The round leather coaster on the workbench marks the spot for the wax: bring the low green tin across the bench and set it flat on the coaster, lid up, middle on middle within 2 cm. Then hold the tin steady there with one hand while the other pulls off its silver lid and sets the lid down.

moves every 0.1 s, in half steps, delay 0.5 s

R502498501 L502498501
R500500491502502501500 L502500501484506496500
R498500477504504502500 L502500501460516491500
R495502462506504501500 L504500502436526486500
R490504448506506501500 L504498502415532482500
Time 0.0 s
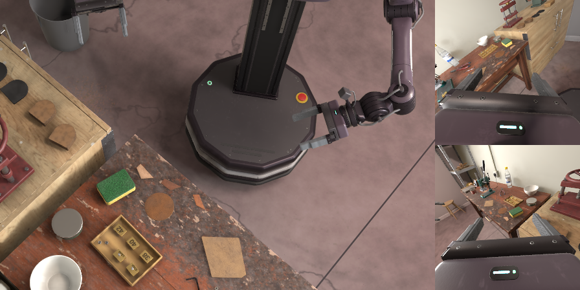C567 R449879487519530407402514484110e450785553 L582905434409535479495542591110e656876521

R488504436508510502500 L501498503405536479500
R487504424510510503500 L501498503402538478500
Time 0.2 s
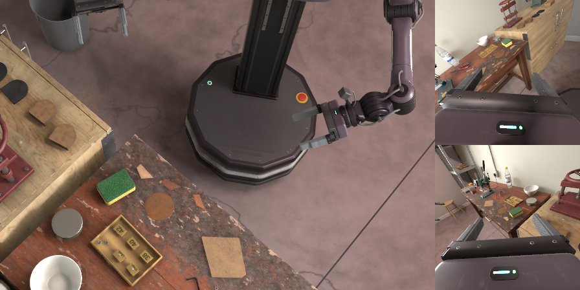C567 R449880486519531407402514485110e450784553 L582905434409535479497546589110e657876521

R486506421513510502500 L504498502402538478500
R485506419513512502500 L504500502403538478500
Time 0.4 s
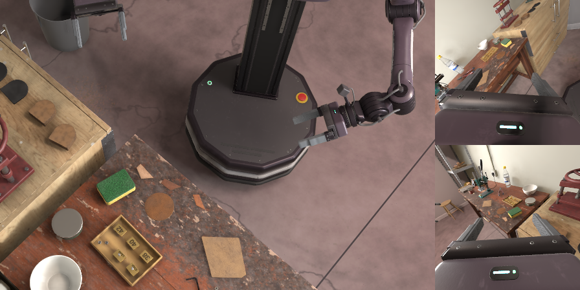C567 R448880482517533407402514486110e450783553 L582905434409536479508566575110e659875521

R485506419512512504500 L502500501403538478500
R485506419512510504500 L502498501401538479500
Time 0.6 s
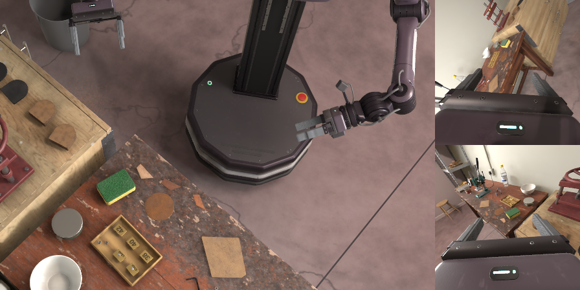C567 R446881474514536408401513490110e450783553 L582905434409535479523586545110e662873520

R485504419513510502500 L504498502401538479500
R484504420513512502500 L504498502403536478500
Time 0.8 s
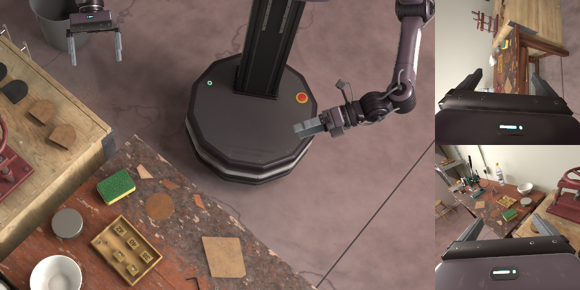C567 R444882463509541409401513496110e450783552 L582905434409536479537593497110e666872520

R484506420512512504500 L502500501403536478500
R484506420512512504500 L501500503402538478500
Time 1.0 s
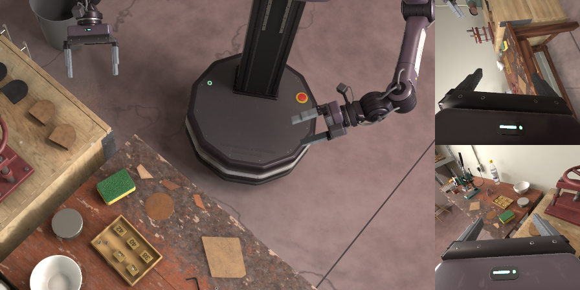C567 R442883453505545411401512501110e449785551 L582905434409535479541581458110e670870518

R485504419513512502500 L503500504402538478500
R487504419513510502500 L503498504403538478500
